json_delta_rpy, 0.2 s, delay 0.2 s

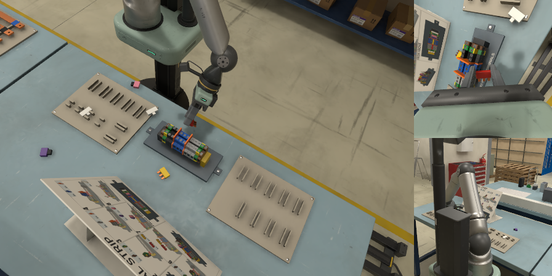R 363 434 88, 53 -14 -84, -80 -41 -44, 34. Base. Camera 811 676 840, -48 -18 -86, -52 85 12

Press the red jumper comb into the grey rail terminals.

{"arm": {"position": {"x": 9.3, "y": 9.2, "z": 11.4}, "rotation": {"roll": -10.0, "pitch": -8.3, "yaw": 8.7}, "grip": 0.00}}
